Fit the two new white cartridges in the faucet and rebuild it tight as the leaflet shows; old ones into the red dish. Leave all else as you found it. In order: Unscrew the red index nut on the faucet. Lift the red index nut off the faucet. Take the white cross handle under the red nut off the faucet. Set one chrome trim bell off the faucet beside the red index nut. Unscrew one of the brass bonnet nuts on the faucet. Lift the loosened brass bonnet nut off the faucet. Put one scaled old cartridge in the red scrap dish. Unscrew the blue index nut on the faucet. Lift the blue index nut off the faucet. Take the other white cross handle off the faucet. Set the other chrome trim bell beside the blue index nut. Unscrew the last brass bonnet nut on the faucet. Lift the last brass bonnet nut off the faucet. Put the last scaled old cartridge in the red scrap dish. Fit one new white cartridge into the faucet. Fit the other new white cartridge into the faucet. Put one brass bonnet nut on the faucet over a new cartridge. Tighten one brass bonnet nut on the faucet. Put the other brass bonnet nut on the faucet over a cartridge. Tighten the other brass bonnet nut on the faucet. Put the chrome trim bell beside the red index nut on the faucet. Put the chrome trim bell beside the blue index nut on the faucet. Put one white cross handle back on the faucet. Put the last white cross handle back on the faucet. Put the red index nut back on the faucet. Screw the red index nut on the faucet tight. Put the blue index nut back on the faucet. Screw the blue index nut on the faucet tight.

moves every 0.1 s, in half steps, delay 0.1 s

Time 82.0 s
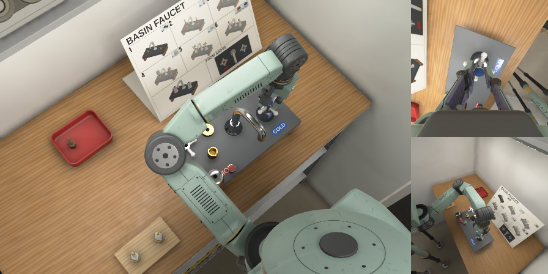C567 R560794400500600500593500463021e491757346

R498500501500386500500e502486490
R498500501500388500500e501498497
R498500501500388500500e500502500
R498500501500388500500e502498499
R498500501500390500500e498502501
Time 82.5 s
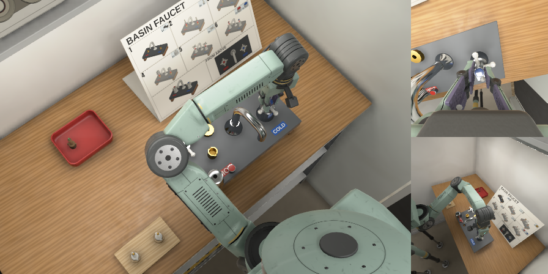C567 R560794400500600500582500558021e491755345

R498500501500390500500e499498498
R498500501500390500500e500500500
R498500501500388500500e500502500
R498500501500388500500e499498498
R500500500500386500500e498502501
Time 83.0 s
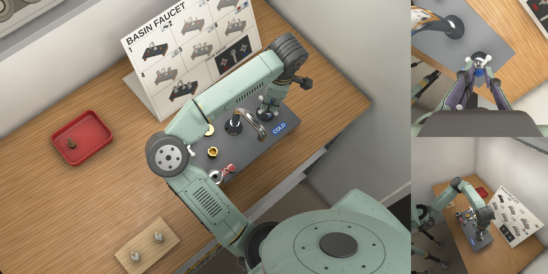C567 R560794400500600500499500600021e491755345

R500500500500386500500e499498498
R500500500500388500500e499500498
R500500500500388500500e497502499
R500500500500388500500e499498498
R500500500500388500500e498502501
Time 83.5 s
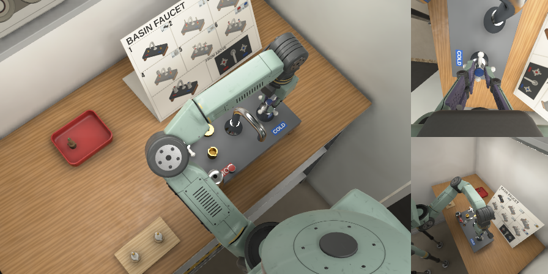C567 R560793400500600500416500554021e491755345

R500500500500388500500e498498496
R500500500500390500500e499500498
R500500500500388500500e500502500
R500500500500386500500e501496497
R500500500500390500500e500500500
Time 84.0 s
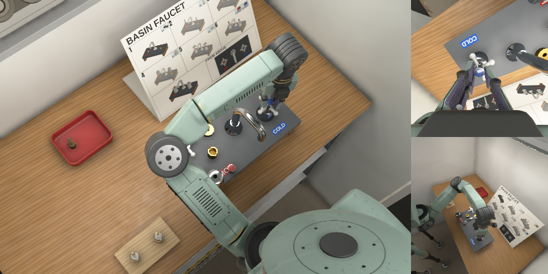C567 R560793400500600500409500459021e491755345

R498500501500388500500e499498498
R499500503500388500500e500500500
R499500503500386500500e500500500
R499500503500388500500e501496497
R499500503500396500500
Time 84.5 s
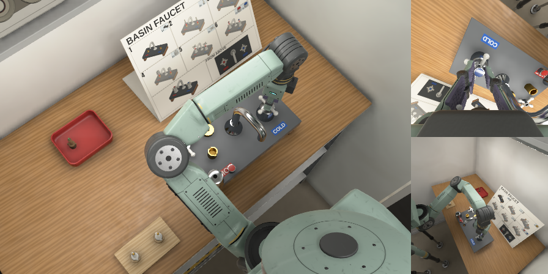C567 R560793400500600500483500401021e491754345

R498500501500430500500
hold
hold
hold
R499500503501502502510
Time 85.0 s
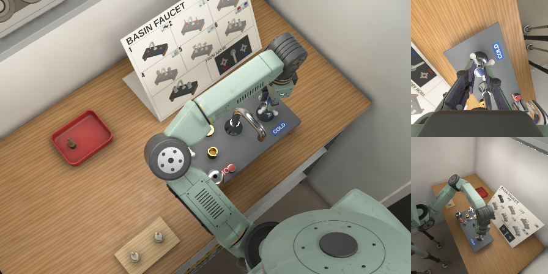C567 R560793400501600500524500403021e492751342

R499500503501504502500
R498500501500516500500e497512508
R499500498500534500500
R500500500500566500500
R500500500500594500500
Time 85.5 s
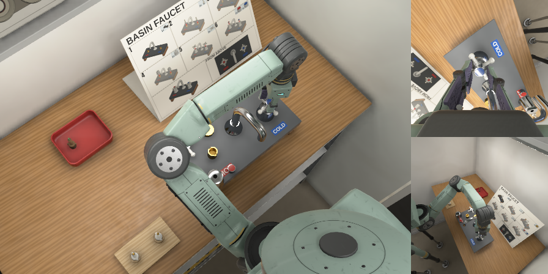C567 R559793400500600500500500400031e491754345

R500500500500610500500e495550533
R500500500500612500500
R502500499500612500500e501532522
R502500499500612500500e501514511
R500500500501614502500e500498500
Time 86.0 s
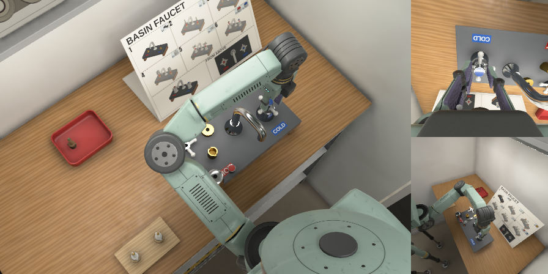C567 R560793400500600500417500445031e491764351

R500500500500612500500e503496501
R500500500500614500500e501496497
R500500500500612500500e502504504
R498500501500614500500e500500500
R500500500500612500500e499498498
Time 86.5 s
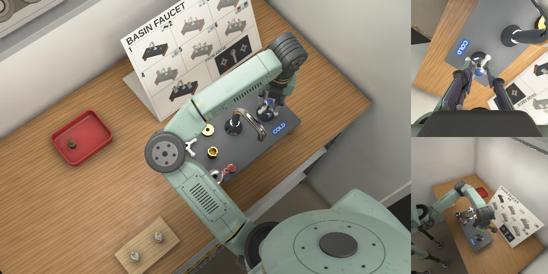C567 R560793400500600500408500540031e491764351

R500500500500610500500e499500498
R500500500500610500500e498496496
R500500500500612500500e499506503
R500500500500612500500e500500500
R500502500500612500500e500502500
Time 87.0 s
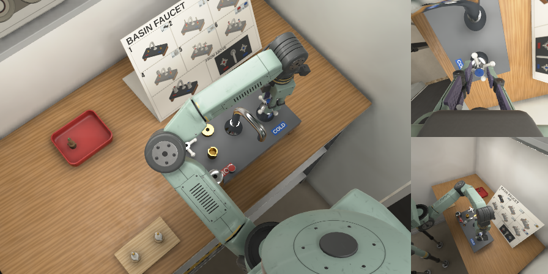C567 R560793400500600500484500599031e491764351

R500500500500610500500e499496498
R500500500500612500500e498496496
R500500500500612500500e500500500
R500500500500612500500e500502500
R500500500500614500500e500506504
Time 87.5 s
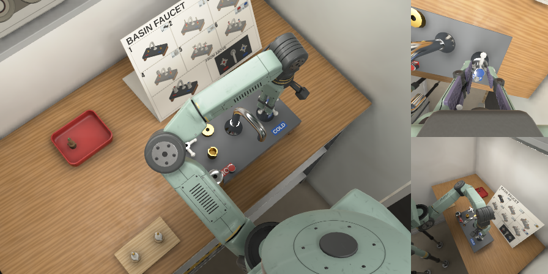C567 R560793400500600500574500568031e491763350

R500500500500612500500e499498498
R500500500500612500500e500500500
R500500500500610500500e501496497
R500500500500612500500
R500500500500610500500e502510508
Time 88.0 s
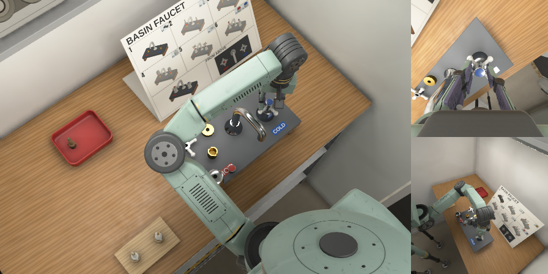C567 R559793400500600500597500476031e491764351

R500500500500606500500e503504505
R500500500500568500500
R500500500500530500500
hold
R500500500
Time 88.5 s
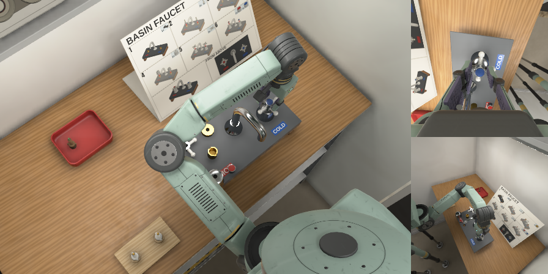C567 R559793400500600500573500432031e491766352

R500500500500498500480
hold
R500500500500496500500
R500500500500484500500
R498500501500466500500
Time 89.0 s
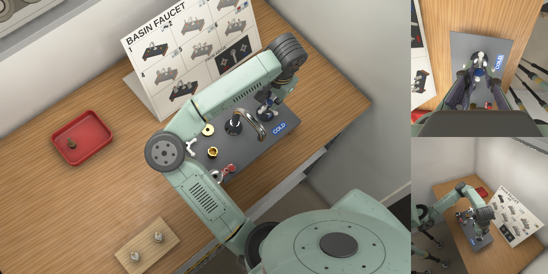C567 R560793400500600500576500435021e491765351

R498500501500434500500
R498500501501404502500
R498500501501390502500e505448469
R498500501501388502500
R498500501499384503500e506472484
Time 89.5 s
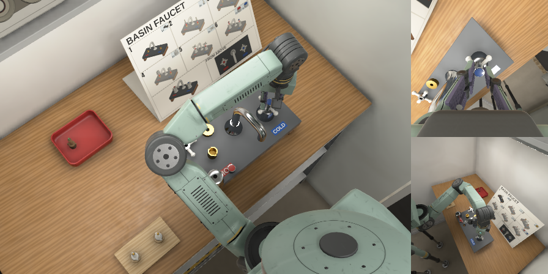C567 R560793400501600500600499508021e491756345

R498500501498388501500e502496499
R498500501498388501500e502496499
R498500501501386502500e501500502
R498500501499386503500e502496499
R498500501498388501500e502496499
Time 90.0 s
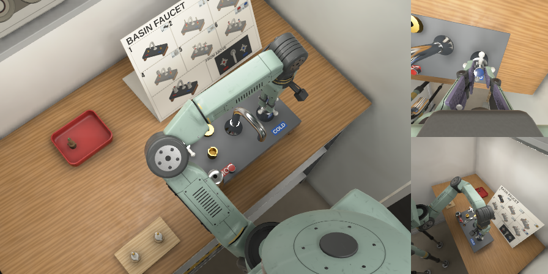C567 R560793400500600500547500588021e491755345

R498500501498388501500e500500500
R498500501498388501500e502496499
R498500501500388500500e501500502
R500500500500386500500e498508505
R500500500500388500500e499504503
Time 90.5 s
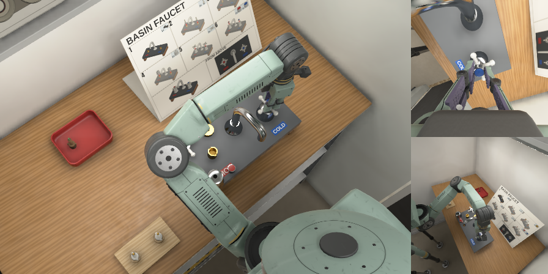C567 R560793400500600500452500588021e491755345

R500500500500388500500e501502502
R500500500500388500500e501498497
R500500500499390498500e500500500
R500500500499388498500e498502501
R500500500500386500500e499496498
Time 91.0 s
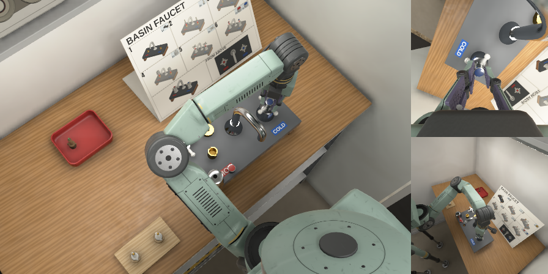C567 R560793400500600500400500509021e491755345

R500500500500386500500e500502500
R500500500499388498500e499500498
R500500500500388500500e499500498
R500500500500388500500e500500500
R501500502500386500500e498498496
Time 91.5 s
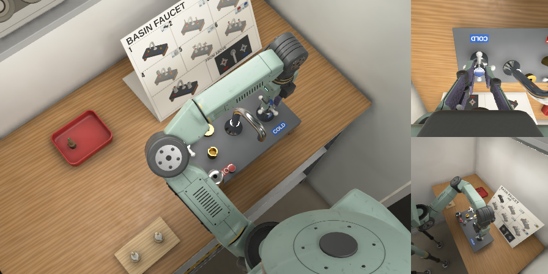C567 R560793400500600500438500421021e492755345

R499500503500386500500e500500500
R499500503500388500500e501490493
R499500503500396500500
R499500503500434500500
R498500501501472502500
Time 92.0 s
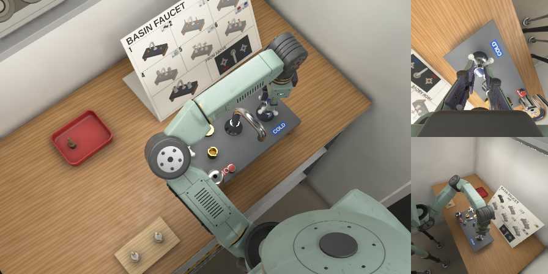C567 R560793400500600499521499402021e492751342

hold
hold
R499500503502500499510
R499500503502504499500
R498500501501516502500
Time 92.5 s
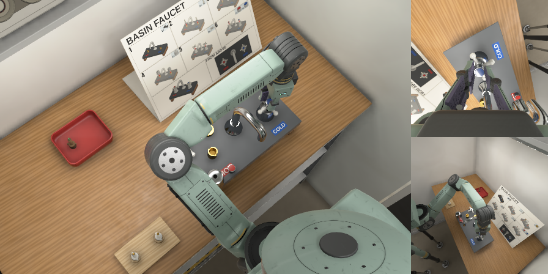C567 R560793400501600500523500403027e492750342

R500500500501534502500
R502500499500566500500e492534521
R500500500500594500500
R500500500500610500500
R500500500500612500500e495550533
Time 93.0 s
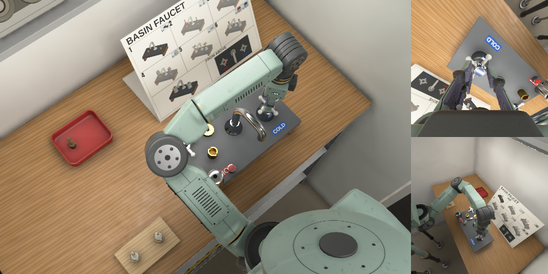C567 R560793400500600500463500407031e491758347

R500500500500614500500
R500502500500612500500e500520513
R500502500501614502500e501496497
R502498499501612502500e501494497
R500498500500612500500e501494497
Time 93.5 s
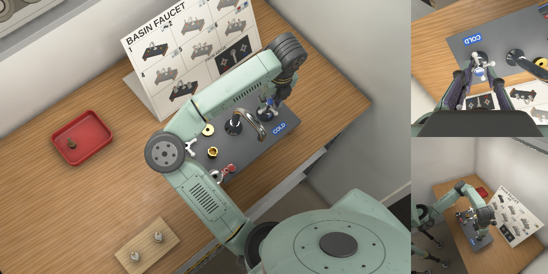C567 R560793400500600500402500481031e491763350

R500500500500612500500e499506503
R500500500500610500500e499500498
R500500500500612500500e500502500
R500500500500612500500e499498498
R500500500500612500500e499498498
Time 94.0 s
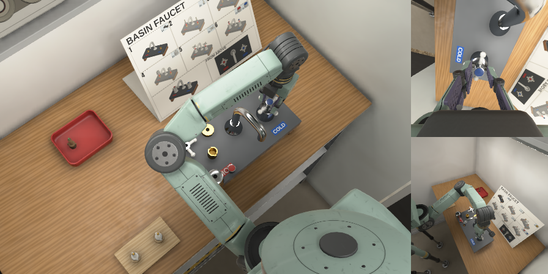C567 R560793400500600500431500572031e491763351

R500500500500612500500e500500500
R500500500500614500500e500502500
R500500500500614500500e499506503
R500500500500612500500e499496498
R500500500500612500500e500498500
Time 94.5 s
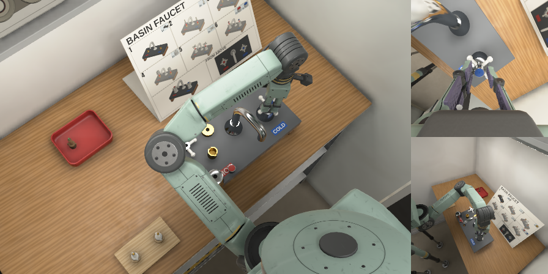C567 R560793400500600500522500597031e491764351

R500500500500614500500e501496497
R500500500500610500500e498506501
R500500500500612500500e500500500
R500500500500614500500e503496501
R500500500500612500500e500500500
